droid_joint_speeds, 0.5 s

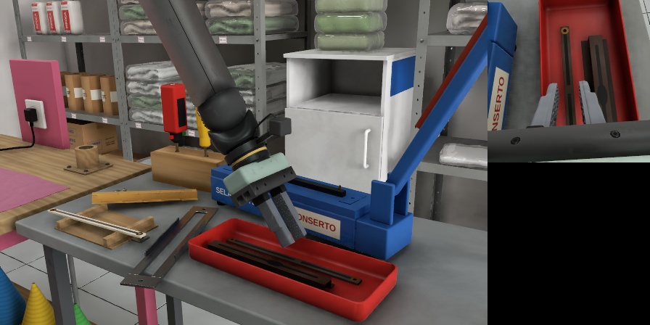R joints 41 52 5 101 -74 40 -48, 410 -443 850, -20 -56 -81, -95 30 2, 24. Torso joints 577. Base. Camera -240 -616 1169, 89 34 -29, 35 -94 -3

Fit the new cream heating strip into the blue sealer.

[-0.13, -0.33, 0.10, 0.37, 0.05, 0.08, 0.13, 0.78, -0.001, 0.000, 0.000, 0.000]
